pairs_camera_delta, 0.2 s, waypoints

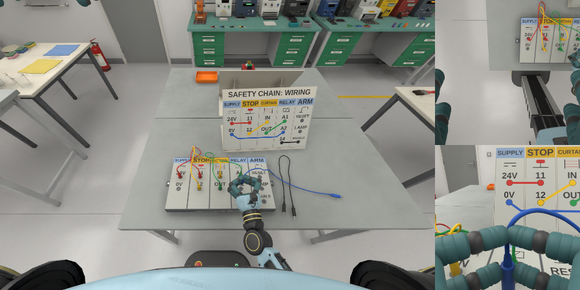R 94 116 614, -12 -79 61, 99 -10 8, 0, tips 19 -6 109, 19 7 109, -19 11 108, -19 -11 108. L -271 -238 252, 0 61 80, 100 0 0, 112, tips 19 66 131, 19 -66 131, -19 -66 131, -19 66 131. Base. Head 0 53. Camera 1524, 0 -61 -80

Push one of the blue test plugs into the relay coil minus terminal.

R: position x=+2 y=+12 z=+9 thumb thumb_x=+0 thumb_y=+10 thumb_z=-8 index index_x=+0 index_y=-15 index_z=-13 middle middle_x=+0 middle_y=-14 middle_z=-11 ring ring_x=+0 ring_y=+15 ring_z=-11 | L: position x=+0 y=+0 z=+0 rotation rx=+0.1 ry=+0.0 rz=+0.0 | base forward=+0 left=+0 turn_left=+0.0 | head pan=+0.3 tilt=-0.4
